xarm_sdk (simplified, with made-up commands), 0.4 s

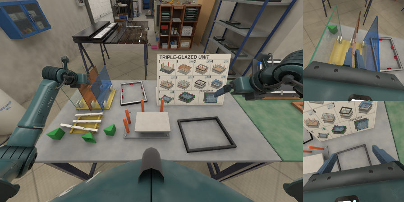R 448 -328 250, 53 1 -85, 1 -100 0, 110. L 644 379 181, 75 2 -66, 0 -100 -3, 9. Base. Head 0 45. Camera 111 0 548, 71 0 -71, 0 -100 0
right.set_servo_cartesian([447.9, -328.5, 249.7, -179.7, -32.0, 0.3])
right.set_gripper_position(850)
left.set_servo_cartesian([643.7, 379.3, 181.4, -177.3, -49.0, -2.1])
left.set_gripper_position(72)
base.move(0.0, 0.0, 0.0)
head.move(-0.1, 44.9)

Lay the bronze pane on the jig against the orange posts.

left.set_servo_cartesian([643.7, 378.9, 185.4, -177.3, -49.0, -2.2])
left.set_gripper_position(2)
base.move(-0.2, 0.2, 0.0)
